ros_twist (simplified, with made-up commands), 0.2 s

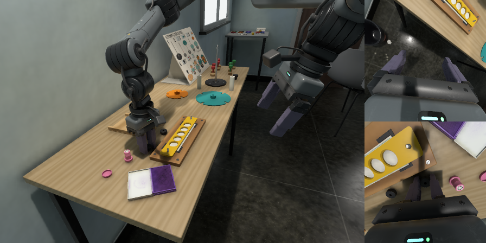R 557 -129 14, 0 0 -100, 97 23 0, 26. L 361 153 166, 13 -33 -94, -65 -74 17, 94. Base. Camera 787 350 408, -53 -68 -51, -77 63 -4

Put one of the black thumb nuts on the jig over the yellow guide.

right_twist: {linear: {x: 0.000, y: 0.000, z: 0.000}, angular: {x: 0.00, y: 0.00, z: 0.00}}
right_gripper: {position: 0.019}
left_twist: {linear: {x: 0.000, y: 0.000, z: 0.000}, angular: {x: 0.00, y: 0.00, z: 0.00}}
left_gripper: {position: 0.094}
cmd_vel: {linear: {x: 0.000, y: 0.000}, angular: {z: 0.00}}
